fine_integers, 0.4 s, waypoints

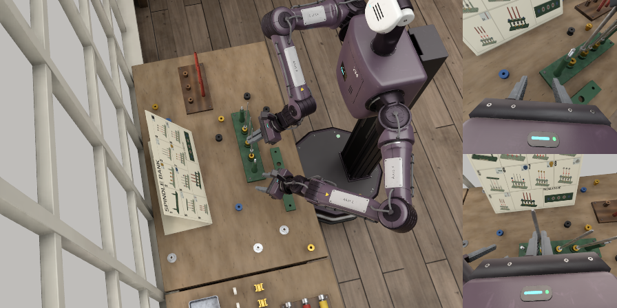R 495 67 196, 72 0 -69, 1 -100 0, 5. L 480 208 96, 55 -46 -70, -64 -77 0, 52. Base. Camera 684 774 1744, -6 -39 -92, -98 20 -2
49470,6701,19608,-28883,-104,-12310,497,47956,20777,9558,25147,-9173,10533,5168,0,0,0

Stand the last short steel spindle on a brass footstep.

49335,6746,19447,-28884,-117,-12324,12,47925,20842,9563,25141,-9167,10542,5168,2,-10,3
